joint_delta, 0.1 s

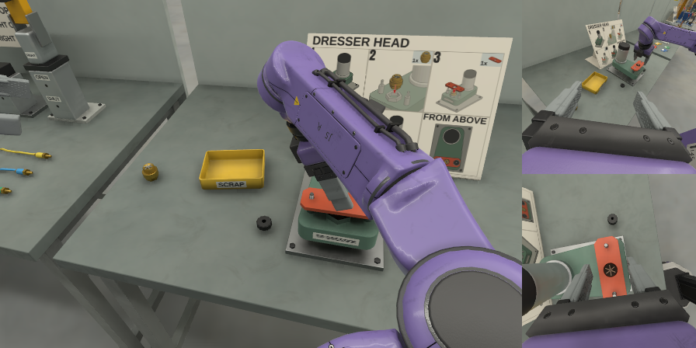R joints -37 122 -130 99 41 140 70, 476 -414 1000, -4 -42 -91, -100 10 0, 63. L joints 144 67 77 125 112 46 -11, 427 70 1171, 48 -79 -38, -87 -50 -5, 94. Torso joints 611. Base. Camera 71 -366 1391, 73 16 -67, 16 -98 -7

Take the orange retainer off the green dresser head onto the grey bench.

R472484510521494479533500 L500501500500500500500500 B500500500
